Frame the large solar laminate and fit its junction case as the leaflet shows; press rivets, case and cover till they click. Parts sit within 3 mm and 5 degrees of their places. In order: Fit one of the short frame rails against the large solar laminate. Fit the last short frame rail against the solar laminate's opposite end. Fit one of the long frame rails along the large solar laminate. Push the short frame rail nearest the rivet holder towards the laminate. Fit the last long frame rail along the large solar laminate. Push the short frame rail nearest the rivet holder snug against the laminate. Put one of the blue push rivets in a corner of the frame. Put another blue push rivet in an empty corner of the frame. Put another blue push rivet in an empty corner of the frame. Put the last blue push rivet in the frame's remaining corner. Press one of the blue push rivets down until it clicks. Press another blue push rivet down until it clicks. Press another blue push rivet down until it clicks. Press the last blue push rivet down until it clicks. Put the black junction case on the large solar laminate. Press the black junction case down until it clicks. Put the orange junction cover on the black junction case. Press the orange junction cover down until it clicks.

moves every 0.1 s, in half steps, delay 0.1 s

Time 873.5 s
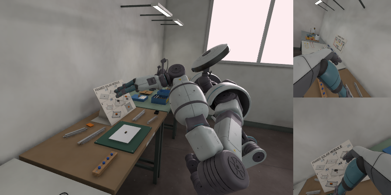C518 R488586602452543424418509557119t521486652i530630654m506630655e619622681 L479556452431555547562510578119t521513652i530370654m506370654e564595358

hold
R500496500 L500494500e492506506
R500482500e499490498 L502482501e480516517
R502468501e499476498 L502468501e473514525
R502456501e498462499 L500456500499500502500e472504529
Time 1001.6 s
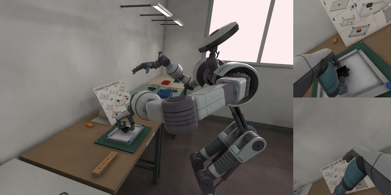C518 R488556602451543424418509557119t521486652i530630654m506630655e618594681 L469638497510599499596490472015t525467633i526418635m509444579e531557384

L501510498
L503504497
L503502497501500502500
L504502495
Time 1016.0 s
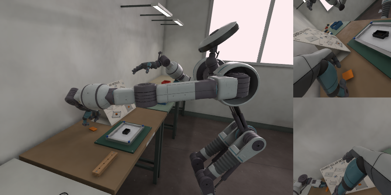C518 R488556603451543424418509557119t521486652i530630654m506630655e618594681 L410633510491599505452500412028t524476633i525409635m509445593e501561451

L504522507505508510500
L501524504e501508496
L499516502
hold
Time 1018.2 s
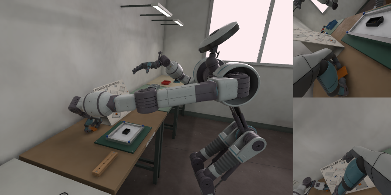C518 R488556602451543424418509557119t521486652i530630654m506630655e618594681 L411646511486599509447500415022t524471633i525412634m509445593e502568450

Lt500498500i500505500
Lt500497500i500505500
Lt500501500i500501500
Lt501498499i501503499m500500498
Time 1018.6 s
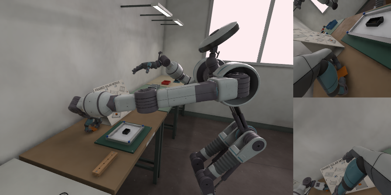C518 R488556602451543424418509557119t521486652i530630654m506630655e618594681 L411645511486599509447500415017t524469633i526418635m509445593e502568450

Lt501494498i501506498m500501496
Lt501492497i501507497
L500498500t501492498i501508498m500500496
L500488500m500500496
L500474500t500494498i501507498m500500496
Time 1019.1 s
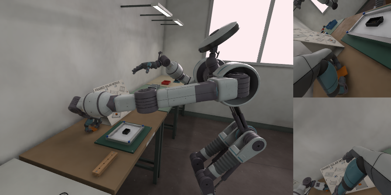C518 R488556602451543424418509557119t521486652i530630654m506630655e618594681 L411646511486599509447500415015t524467633i526418634m509446589e502568450

L502464499499502502500t500496499i501504499m500500496e500474479
L513460498498508506500t500497499i501503499m500500496e501466461
L530462497497516511500m500500496e507462435
L542464492495522517500m500499497
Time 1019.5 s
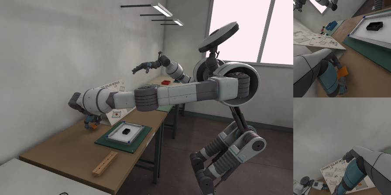C518 R488556602451543424418509557119t521486652i530630654m506630655e618594681 L412639511484598508444498417015t524467634i526418635m509446583e502563445

L551462490494526519500i500505498m500499498
L553462491492530519500t500496498i500506498m500499498
L555468492491530516500t500495498i501507498e514462446
L555474492490530512500t500494497i501507497e513464458
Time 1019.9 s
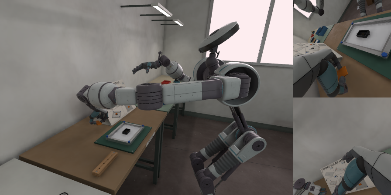C518 R488556602451543424418509557119t521486652i530630654m506630655e618594681 L420632509472596507433486427015t524467634i526418635m509445580e506554427

L557480490491532508500t500493497i501508497e513468464
L557486490490534505500e513474471
L558492488489532503500e508480480
L560498489487534500500e506480487
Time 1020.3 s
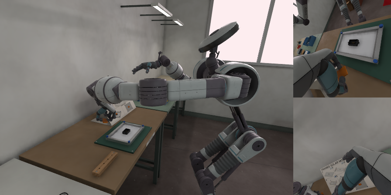C518 R488556602451543424418509557119t521486652i530630654m506630655e618594681 L432626507465593508420474446015t524467633i526418635m509445579e509547418

L557500490487534500500
L557500490489534497500
L555504490489532495500
L549502490492530491500e500492500
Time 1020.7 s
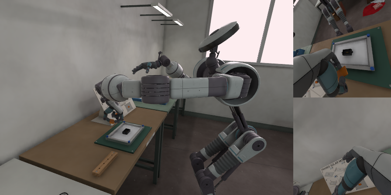C518 R488556602451543424418509557119t521486652i530630654m506630655e618594681 L447625504466593509409469474015t524467633i526418635m509445579e511543414

L547502491495530488500e499492502
L542502492498530485500
L538506491501528482500
L536508490503526476500
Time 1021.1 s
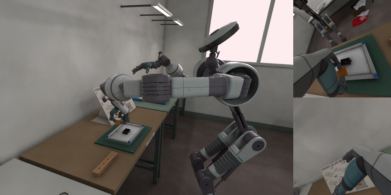C518 R488556602451543424418509557119t521486652i530630654m506630655e618594681 L458626502475596513403475497015t524467633i526418635m509445579e511542414

L532508491504524474500
L530508492506524475500
L529508494506524475500e493516517
L527510494505522476500e493514517
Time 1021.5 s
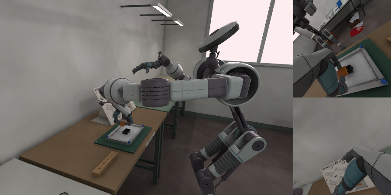C518 R488556602451543424418509557119t521486652i530630654m506630655e618594681 L466628500495598519401492515015t524467633i526418635m509445579e510547415

L525510495504518480500
L516514496502512486500t500496498i501506498
L507520498500506492500t500498499i501504499
L504520501
